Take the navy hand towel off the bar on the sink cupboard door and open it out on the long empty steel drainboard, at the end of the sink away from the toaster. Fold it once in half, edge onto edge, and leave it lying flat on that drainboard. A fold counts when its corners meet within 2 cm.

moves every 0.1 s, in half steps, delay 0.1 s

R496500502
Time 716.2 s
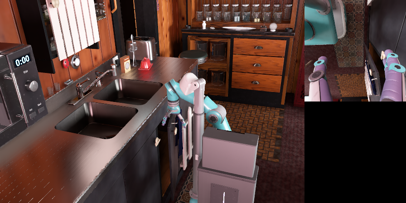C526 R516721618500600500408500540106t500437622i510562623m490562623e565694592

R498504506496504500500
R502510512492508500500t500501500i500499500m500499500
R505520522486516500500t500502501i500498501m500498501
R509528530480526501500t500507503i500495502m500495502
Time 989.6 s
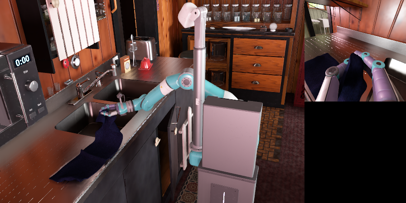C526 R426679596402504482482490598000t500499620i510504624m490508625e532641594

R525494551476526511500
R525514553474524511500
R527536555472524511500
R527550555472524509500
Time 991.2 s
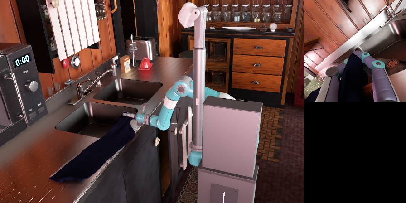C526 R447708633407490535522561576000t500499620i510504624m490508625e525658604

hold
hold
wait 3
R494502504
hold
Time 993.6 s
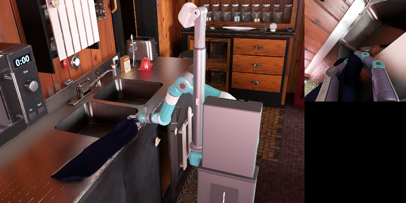C526 R451720642410517540540570560000t500499620i510504624m490508625e528654607

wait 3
Rt500512493i500487493m500482492
Rt500502497i500496496m500491495
Rt500486501i500511499m500506498
Rt500477502i500519500m500516498
Rt500474503i500522500m500518499
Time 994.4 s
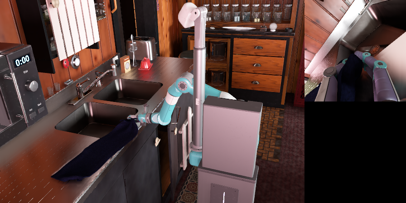C526 R451720642410517540540570560008t500489621i510511623m490512623e528654607

hold
Rt500493500i500507500m500506500
Rt500499500
hold
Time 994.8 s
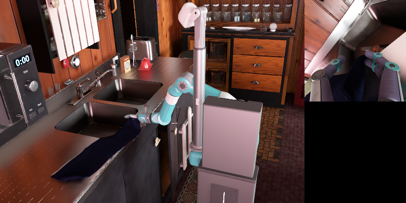C526 R451720642410517540540570560038t500473622i510525623m490525623e528654607

Ri500499500
hold
hold
hold
hold
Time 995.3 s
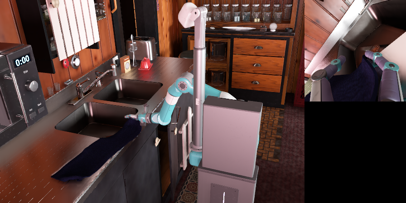C526 R451720642410517540540570560037t500474622i510525623m490525623e528654607

hold
hold
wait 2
R498504508
R504504514502502498500
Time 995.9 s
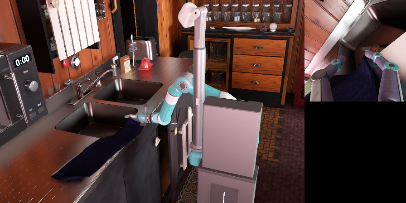C526 R451720642410517540540570560037t500474622i510525623m490525623e528654607

R509502522504502498500
R511500526504502498500
R515500530506500496500
R517498534506500494500
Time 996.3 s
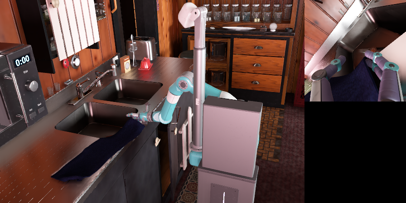C526 R455719647411518542542567561037t500474622i510525623m490525623e530653610

R519490539508496490500
R521482541510490488500i500501500
R521474541510486486500
R521470537512484484500t500497500i500503500m500503500
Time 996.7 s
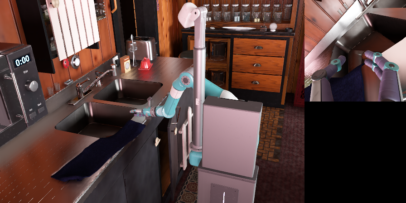C526 R460715655410522538543559568037t500474622i510525623m490525623e536649615

R515468526514480482500
R510466514516476484500t500496500i500504500m500504500
R506464508516472484500t500496500m500504500
R504464504516472484500t500496500i500504500m500504500
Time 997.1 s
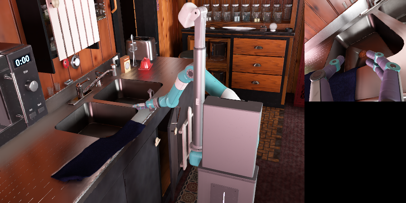C526 R463707658408529525536546581044t500470622i510529623m490529623e544642618

R504464504516472484500t500496500i500504500m500504500
R504464504516472484500t500496500i500504500m500504500
R504464504516472484500t500496500i500505500m500505500
R502464504516474484500t500496500
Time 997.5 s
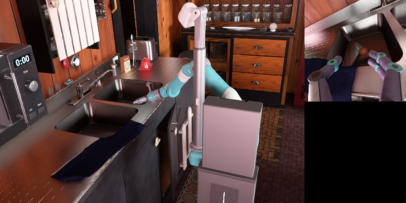C526 R465699658408537511523532592053t500466622i510533623m490533623e549637618

R502472504512478488500i500504500m500504500
R500480504508484490500t500498500
R498492502504490494500
R498500502502496498500t500499500
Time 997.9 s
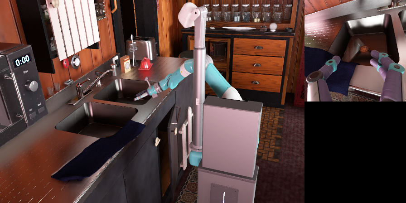C526 R466695658410543503514524596059t500463622i510536623m490536623e551636619

hold
R496502504
hold
hold
R486508486504494500500t500501500i500499500m500499500
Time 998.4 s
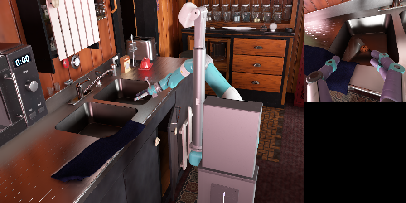C526 R466695658409542503514523596060t500463622i510537623m490537623e551636619

R475516465508486500500t500503500i500497500m500497500
R459526443512476500500t500505500i500496500m500496500
R452532429514470500500t500503500
R448532421516466500500t500504500i500497500m500497500
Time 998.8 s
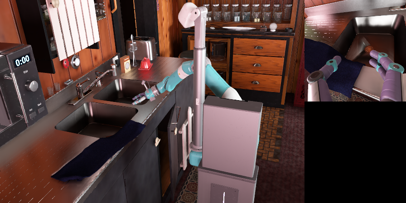C526 R459699646410542492499515599053t500466622i510534623m490534623e546638617

R448532417516466500500t500509499i500493500m500493500
R446534417516466500500t500501500i500499500m500499500
R446534419516468502500t500506499i500494499m500494499
R448538423516470502500t500499500i500499500m500499500
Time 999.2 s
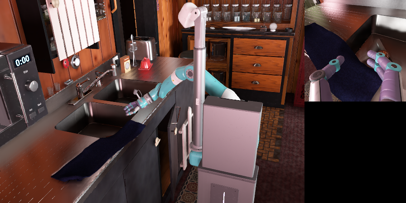C526 R449705628413543476475503597045t500471622i510530623m490530623e538644613

R452542427516472502500
R454544429514472504500t500498501
R456546433514474504500
R458548435514476504500
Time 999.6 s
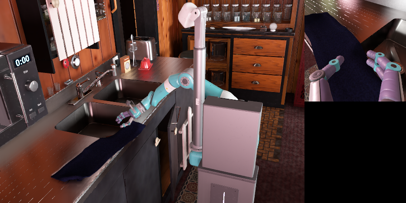C526 R440714612418545464456492590044t500470622i510529623m490529623e530652609

R462546441512480504500
R469542457508484502500
R477538475504492500500
R482534488502496500500
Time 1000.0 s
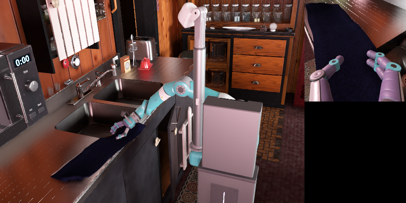C526 R435723601422546458447485583045t500470622i510529623m490529623e525660606

R486532492
R484526490
R480520485
R475514475t500499500
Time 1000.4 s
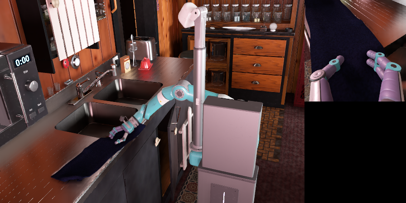C526 R433727599421545458446484583043t500472622i510529623m490529623e523664605

R467514465500498500500
R459514459t500496500
R459512455500498500500
R459512453500496498500t500494501
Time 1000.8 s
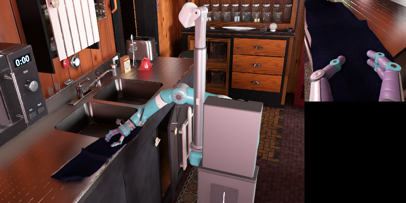C526 R427727590422545457446484582042t500473621i510529623m490530623e521667600

R457512455t500494501
R455514455500496500500t500494501
R455512453t500494501
R457512455
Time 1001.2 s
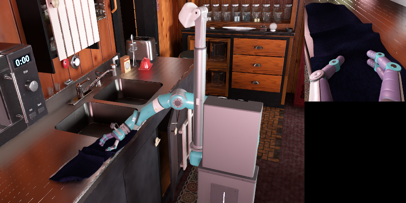C526 R421727581423545455444485581044t500471621i510529623m490530623e518673595

R459508461500498500500t500494502m500498501
R469498477
R480486493
R496470516498502504500
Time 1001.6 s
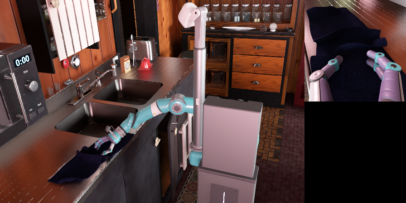C526 R417725575423545454443485581048t500466623i510529623m490528624e517675591

R513456534494506506500t500501499m500501499
R525446551492510508500t500503499
R529446555490510510500t500504499
R525456549492508508500
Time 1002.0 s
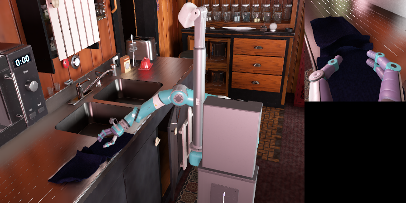C526 R423714584418538457449486585046t500468622i510529623m490529623e521661596

R517470536494506506500
R506484518
R496496508498502500500
hold
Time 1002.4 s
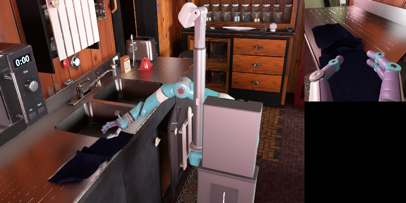C526 R427709588416534459452487587045t500470622i510529623m490529623e524656598

hold
R504508518502502498500
R517514536504506496500
R529520557504508492500
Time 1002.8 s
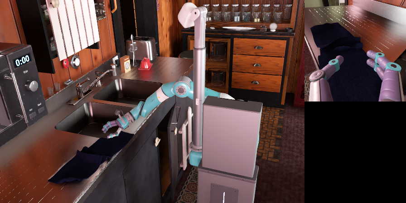C526 R429711592415536461454486588045t500470622i510529623m490529623e525654599

R534526569506510490500
R536536573506512490500
R534546567506510490500
R525546553506508492500
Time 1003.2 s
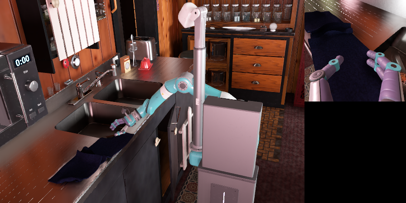C526 R437717606415543469460485590045t500470622i510529623m490529623e528652605

R515544536504506494500
R505540522
R502536516
R502528516
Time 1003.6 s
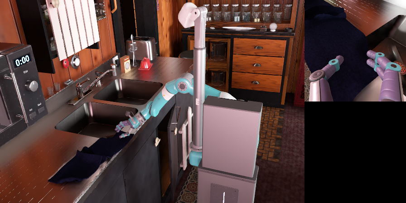C526 R440725611415545472462485591045t500470622i510529623m490529623e528656608

R505522520
R509514530
R515514540
R519514549
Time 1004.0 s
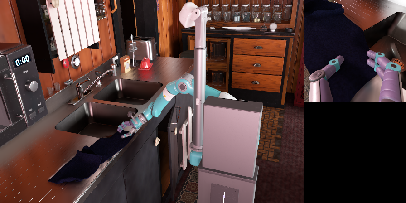C526 R443727616415545472462485591045t500470622i510529623m490529623e529657611

R521514553502502498500
R521514555m500500501
R523514555502502498500t500499500
R523514557500502498500
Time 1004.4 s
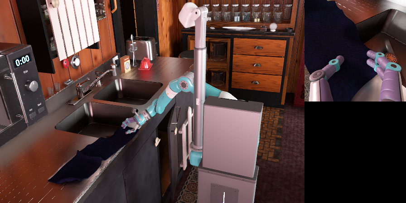C526 R449727626415545474464485592044t500470622i510529623m490529623e532657617

R521512553
R515506542502502498500
R507498530t500499501
R498480512500498500500
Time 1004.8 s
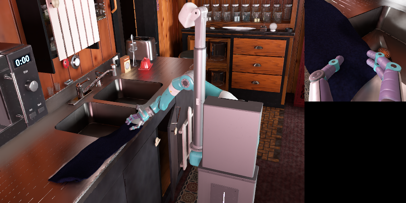C526 R453726634414545475465485592045t500470622i510529623m490529624e535657621

R488460492496496504500i500501500
R479446469494494508500
R469444453494490512500t500498499i500504500m500503499
R456458439492488510500i500503500
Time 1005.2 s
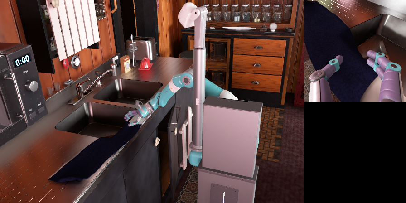C526 R450716628413540470462486591047t500469623i510530623m490530623e536652618

R446474425494488508500t500497499i500504500m500504499
R440490414496486508500t500495500i500505500m500505500
R436498410496484508500
R434500410496486508500t500493500i500507500m500507500
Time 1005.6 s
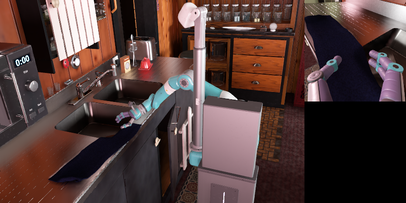C526 R439712610415534460454487588056t500464622i510535623m490535623e530654610

R436500412496486506500t500496500i500504500m500504500
R446502427498488506500t500495500i500505500m500506500
R459502447498492504500
R475502473498496502500i500503500
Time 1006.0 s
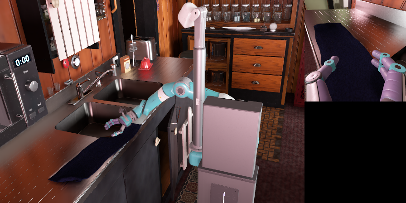C526 R429711594417530452447487584067t500459622i510540623m490541623e524660603

hold
Rt500499500
hold
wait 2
R484512492
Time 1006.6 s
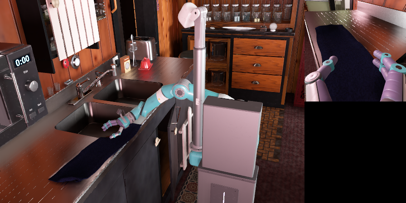C526 R428711593417529452447487584070t500458622i510541623m490542623e524661603

R473524479
R459538465498498500500
R451546457
R455546459498498498500
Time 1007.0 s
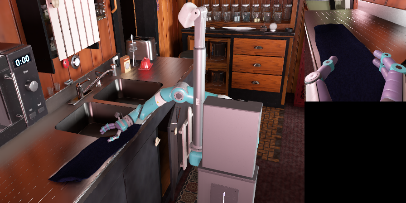C526 R423716587418529451446487583070t500457622i510542623m490542623e520670599

R463542469
R474538483
R482536492
R484532494
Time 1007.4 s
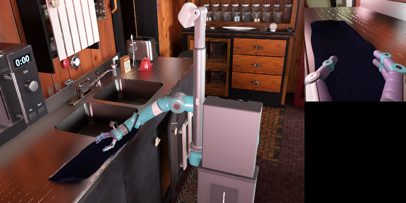C526 R418724581418529450445488583070t500457622i510542623m490542623e518679596

R482528490
R480518485
R479516479
R473516473
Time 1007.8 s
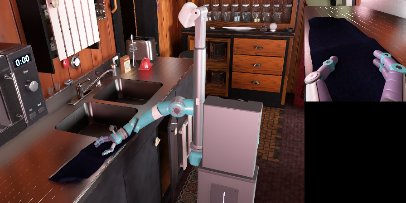C526 R417727578418529450446488583069t500459622i510542623m490543623e517682594

R471516473m500499500
R471516473t500497500
R471514471m500498500
R471516471t500496501m500497501
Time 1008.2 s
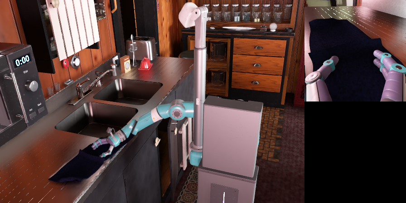C526 R415727572418529450446489583069t500460622i510542623m490543623e516685591

R471516471
R471514473502498500500t500495500
R469514475
R471508479m500497500
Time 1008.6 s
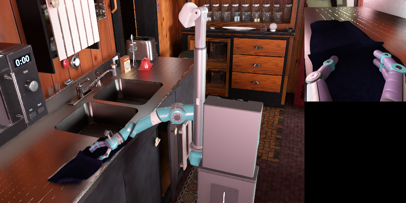C526 R412727566418529450445488583069t500458623i510542623m490542623e516689588

R474498487t500496500
R482486502500500502500
R490472516m500499500
R499460530498502504500t500501500m500501500
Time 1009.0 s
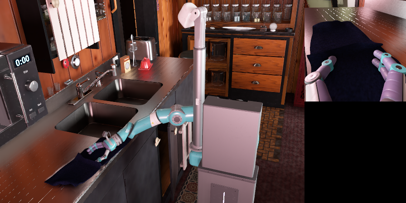C526 R412724564418528450445488583072t500454622i510542623m490540623e516685587

R505458536498502506500t500503500m500502500
R505466532498502506500
R501478524500502504500
R496490514
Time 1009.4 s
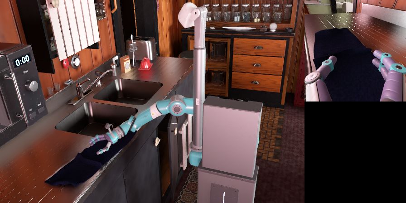C526 R415716570416524451447487584070t500457622i510542623m490541623e517674590

hold
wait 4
R490504502
hold
hold
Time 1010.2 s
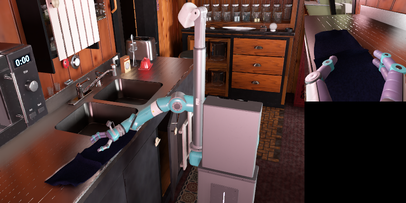C526 R415715571416524452448486584070t500457622i510542623m490541623e517673590

R503502520500502498500i500499500
R517500544502506496500t500504500i500496500m500497500
R530494569504508492500t500503500
R542494585506510490500t500508500i500495500m500492500
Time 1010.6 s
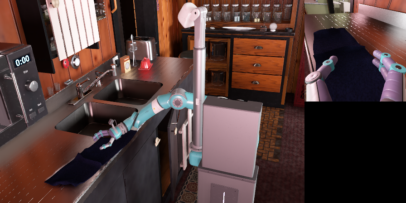C526 R420714579415527455450486586066t500459622i510539623m490540623e519666594

R548494595506512488500t500508500i500495500m500495500
R550496595506514488500t500509500i500491500m500492500
R548502593508514486500t500507500i500495500m500495500
R542512589510514486500t500504500i500492500m500492500
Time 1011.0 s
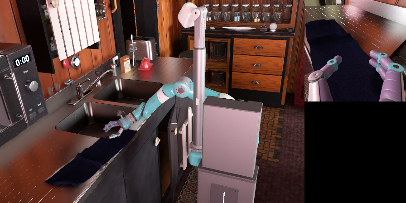C526 R431713599414536465458486590049t500468622i510532623m490532623e526654602

R538524583510514486500t500505500i500495500m500495500
R534534577510514484500t500505500i500495500m500495500
R528536567510514486500t500505500i500495500m500495500
R523536557510512488500t500505500i500495500m500495500
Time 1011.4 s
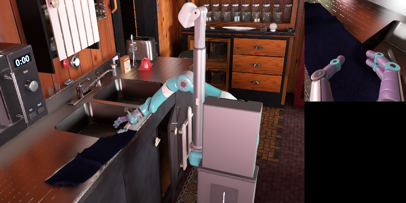C526 R440719614415547477466482592038t500474623i510526623m490526623e530651607

R515536538t500502500i500499500m500498500
R505534524502504496500t500508498i500495499m500494499
R500532516t500503499i500498499m500497499
R500528514t500499500i500498500m500499500
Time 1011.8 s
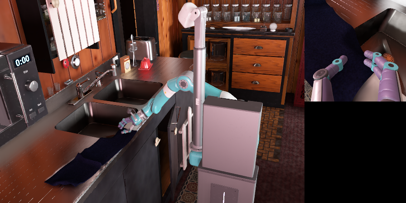C526 R443726620415550482469481593028t500480621i510522622m490521623e530654610

R506520518t500497501
R511514528
R519514541
R523514549500502498500t500497500
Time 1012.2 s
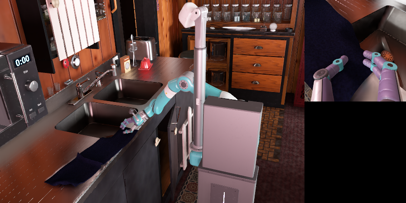C526 R446727625415549482469481593029t500479622i510522623m490522623e531655613

R527514553t500497501
R527514555500502498500
R527514557500502498500
R529514557
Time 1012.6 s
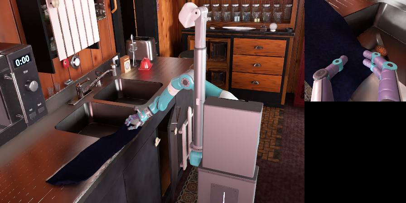C526 R452727635415549483471481594030t500478622i510522623m490522623e535655619

R529514557502502498500
R529514555502504498500t500497501
R529514555
R527514557500502498500
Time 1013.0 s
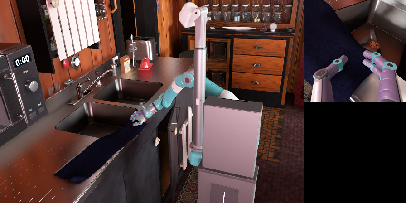C526 R459727646414549485473481594030t500477622i510522623m490522623e539655624

R527516557500502498500
R527514555
R525510549502502496500
R517504538
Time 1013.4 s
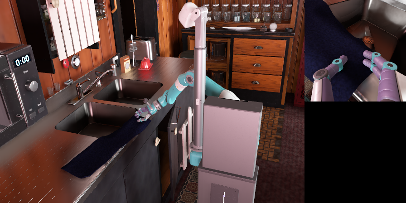C526 R466727656414549486474481595030t500477622i510522623m490522623e543656629

R505490522500504496500
R496474508498506496500
R488454494494508492500
R482442486492510488500t500500499i500502500m500502500
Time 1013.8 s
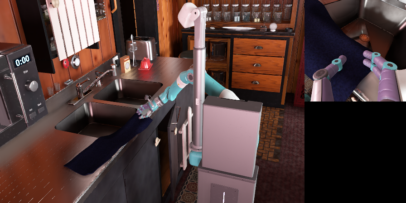C526 R466721657416552489477484596033t500475623i510522623m490522623e545651627

R475436477494512486500
R469432469496512484500t500498499i500504500m500503500
R465430463500512484500t500498500
R465430463502510484500t500497500i500503500m500503500
